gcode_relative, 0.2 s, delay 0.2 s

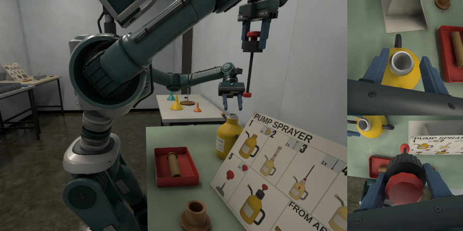R 478 -102 477, 0 0 -100, 36 -93 0, 57. L 511 71 230, -14 -71 -69, -98 20 -1, 50. Base. Camera 132 -750 448, 14 95 -29, 99 -14 1

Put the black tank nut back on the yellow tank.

T1 G91 G1 X8.0 Y40.0 Z-6.6 A0.0 B0.0 C0.0 S46.2
T2 G91 G1 X0.5 Y42.9 Z-14.2 A-6.5 B1.0 C3.5 S50.3
